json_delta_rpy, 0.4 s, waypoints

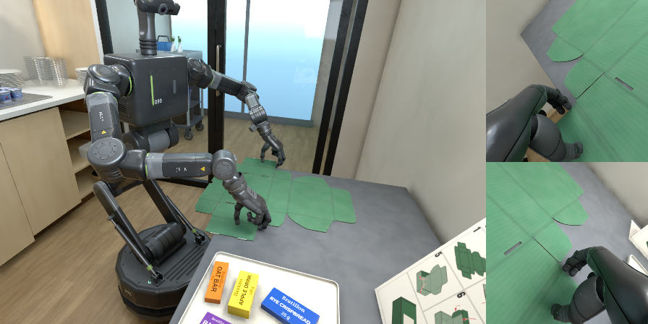R 580 -169 18, -10 -5 -99, 88 46 -11, 56, tips 15 11 124, 24 83 125, 6 82 125, -10 40 66, -22 39 59. L 439 272 18, -11 -2 -99, -99 -13 11, 56, tips 15 -11 124, 24 -82 125, 6 -83 126, -10 -41 66, -21 -39 60. Base. Camera 894 -779 557, -45 78 -43, 85 52 5

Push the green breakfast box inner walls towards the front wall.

{"right": {"position": {"x": 6.4, "y": 1.6, "z": 27.8}, "grip": 0.59, "thumb": {"thumb_x": 0.1, "thumb_y": 0.1, "thumb_z": 0.0}, "index": {"index_x": 0.0, "index_y": -0.3, "index_z": 0.0}, "middle": {"middle_x": -0.2, "middle_y": 1.1, "middle_z": 0.8}, "ring": {"ring_x": 0.0, "ring_y": 0.3, "ring_z": 0.2}, "little": {"little_x": 0.2, "little_y": -0.1, "little_z": -0.1}}, "left": {"position": {"x": 6.1, "y": 2.4, "z": 27.8}, "thumb": {"thumb_x": -0.7, "thumb_y": 0.1, "thumb_z": 0.0}, "index": {"index_x": 0.3, "index_y": -1.0, "index_z": -0.2}, "middle": {"middle_x": 0.0, "middle_y": -0.1, "middle_z": 0.0}, "ring": {"ring_x": -0.1, "ring_y": -0.2, "ring_z": 0.1}, "little": {"little_x": -0.3, "little_y": -0.3, "little_z": -0.3}}, "base": {"forward": -0.1, "left": 0.1, "turn_left": 0.0}}
